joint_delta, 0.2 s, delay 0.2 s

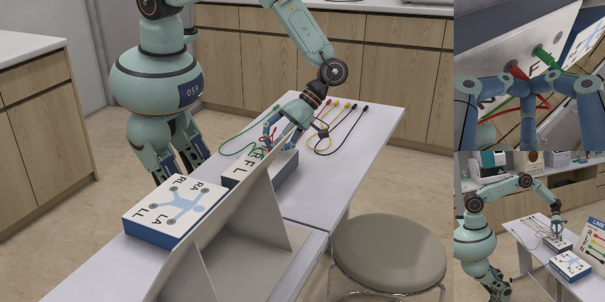R joints 8 63 69 -43 73 144, 486 -238 824, -42 -62 -66, -40 -53 75, 1, tips 0 -8 131, 9 3 134, -8 3 134. Torso joints 290. Base. Camera 967 -1180 1417, -48 73 -49, 85 52 -6

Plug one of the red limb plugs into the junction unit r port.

R500516488501497501499t500504498i487494490m514494490
